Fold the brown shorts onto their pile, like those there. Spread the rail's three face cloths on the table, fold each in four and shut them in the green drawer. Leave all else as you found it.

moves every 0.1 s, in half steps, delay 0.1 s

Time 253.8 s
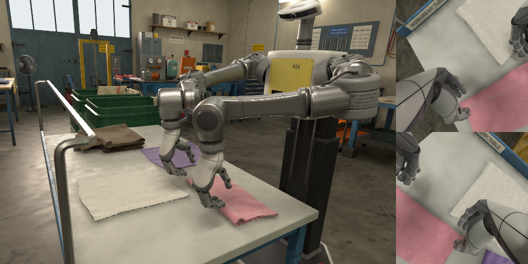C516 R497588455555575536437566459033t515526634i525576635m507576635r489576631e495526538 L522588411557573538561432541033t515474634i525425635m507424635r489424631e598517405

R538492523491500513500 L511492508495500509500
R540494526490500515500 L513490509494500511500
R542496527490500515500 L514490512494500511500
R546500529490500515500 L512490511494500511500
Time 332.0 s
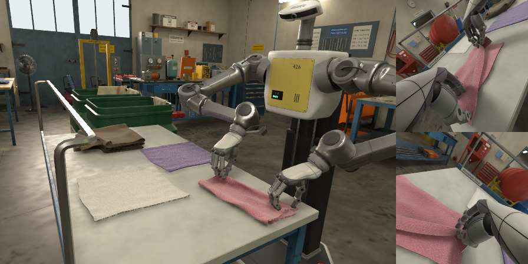C516 R530598465500600500421500438000t518549632i527564636m507563635r489556631e494542551 L573606430490600499599510514045t514480634i525419636m506419635r489419631e675519403

Rt503528484 L499504502t500495499i500503499m500501500r500505500
Rt503528484 L497502501499500502500t501488498i500507499m500502500r500506500
Rt503528484 L495504502500500504500t502478495i499512497m500505498
Rt503528484 L495502502t503471491i499516496m500508498
Rt503528484 L496500503t502473491i499517496m500509498r500503500
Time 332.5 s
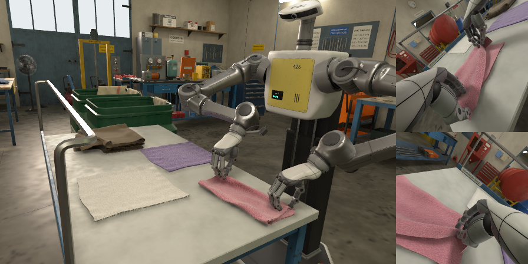C516 R530598465500600500421500438000t518549632i527564636m507563635r489556631e494542551 L573606430489599499598511514029t515469633i525425635m506422635r489424631e675519403

Rt503528484 L496502503498500504500t500484494m500507499r500504500
Rt503528484 L496504503t499494499i499507499m500506500r500505500
Rt503528484 L496504503501500503500t499496500r500506500
Rt503528484 L497504501t498499501i499505499r500505500
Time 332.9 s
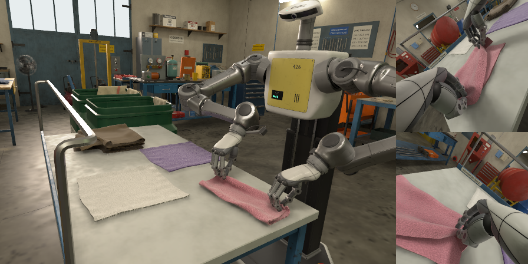C516 R530598465500600500421500438000t518549632i527564636m507563635r489556631e494542551 L572606430487599498598513514002t519451628i524435633m506431633r489429631e676521403

Rt503528484 L497504501t498502502i500504500r500505500
Rt503528484 Lt498505503i500502501m500500501r500504500
Rt503528484 Lt498506503i500500501
Rt503528484 Lt498506502r500503500
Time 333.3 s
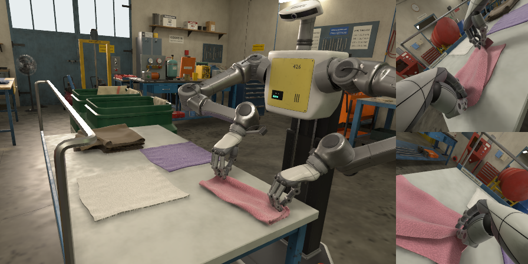C516 R530598465500600500421500438000t518549632i527564636m507563635r489556631e494542551 L571606430486599499598514514003t518454631i524437634m506433634r489434631e676522403

Rt503528484 L500504500498500499500t499502501i500501500m500501501r500503500
Rt503528484 Lt499500500
Rt503528484 Lt500495498i500503499m500502500
Rt503528484 L499504502t501486495i499508497m500504499r500502500
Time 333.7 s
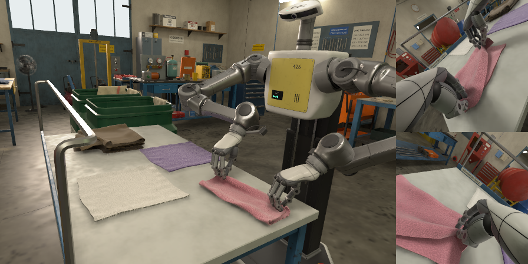C516 R530598465500600500421500438000t518549632i527564636m507563635r489556631e494542551 L571606430486599498598514514005t518457632i524438634m506434634r489436632e675522403

Rt503528484 Lt502478490i499513495m500507498
Rt503528484 L499504502t503474487i498515494m500508497
Rt503528484 Lt503474487i498516494m500508497r500502500
Rt503528484 Lt503474487i498517493
Rt503528484 Lt503474486m500508497r500502500
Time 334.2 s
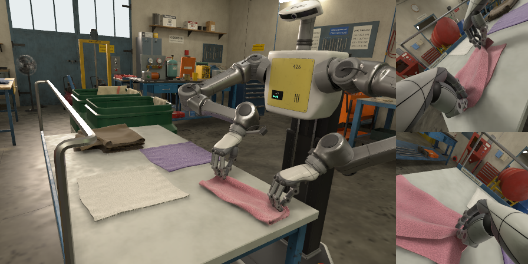C516 R530598465500600500421500438000t518549632i527564636m507563635r489556631e494542551 L570606430486599498598514514000t518453631i525439634m506437633r489438632e675522403

Rt503528484 Lt503473486i497518493r500502499
Rt503528484 Lt503474486m499509497r500503499
Rt503528484 Lt503473486
Rt503528484 Lt503473486i497519492
Rt503528484 Lt503473486m500509497r500502500
Rt503528484 Lt503473486i498520491
Rt503528484 Lt503475486i499521491r500502500
Rt503528484 Lt503474486m500509496
Rt503528484 Lt503474486
Rt503528484 Lt503474486
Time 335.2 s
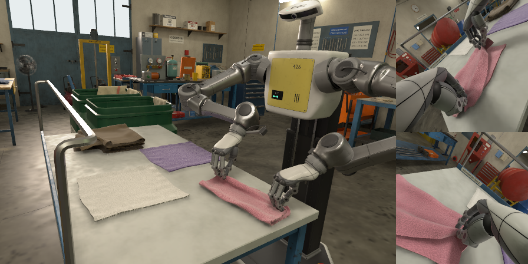C516 R530598465500600500421500438000t518549632i527564636m507563635r489556631e494542551 L570606430486599498598514513000t519450631i522438635m506439634r489442632e675522403

Rt503528484 L500498500500500500500t503474486i499522491
Rt503528484 L500496500t503474486
Rt503528484 L500496500t503474486i500522490r500501500
Rt503528484 L500490500499498497500t502478487i502521490m500509496r500502500
Rt503528484 L500482500t502478487
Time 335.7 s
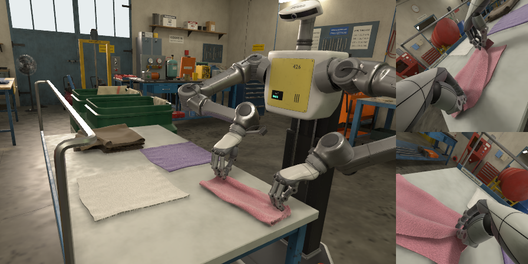C516 R530598465500600500421500438000t518549632i527564636m507563635r489556631e494542551 L570605430486599498598514513000t520445629i522439635m506440634r489443631e675521403

Rt503528484 L499478502t502479488
Rt503528484 L499480502501500498500t502479488
Rt503528484 L497482501t502479488
Rt503528484 L499486502t502479488
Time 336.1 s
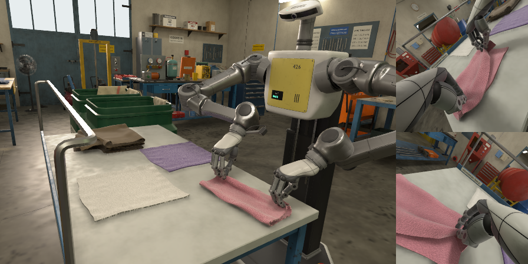C516 R530598465500600500421500438000t518549632i527564636m507563635r489556631e494542551 L570602430487599499598513514000t520445629i518438635m505441634r489444631e675518402

Rt503528484 L499492502498500499500t502479488
Rt503528484 Lt502479488
Rt503528484 Lt502479488
Rt503528484 Lt502479488
